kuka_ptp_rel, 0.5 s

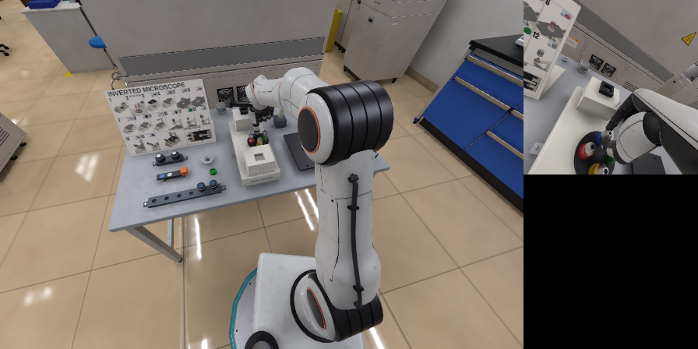R joints -22 26 93 -31 31 27, 723 247 840, 0 1 -100, 100 8 0, 7, tips 19 45 177, 23 85 178, 10 63 99, -14 59 87, -31 57 79. Torso joints 377. Base. Camera 15 163 1434, 59 5 -80, 9 -100 0

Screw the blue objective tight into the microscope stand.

GRIP(8.8)
SET_thumb({thumb_x -14.2, thumb_y -2.4, thumb_z 0.6})
SET_index({index_x 12.4, index_y 2.4, index_z 0.7})
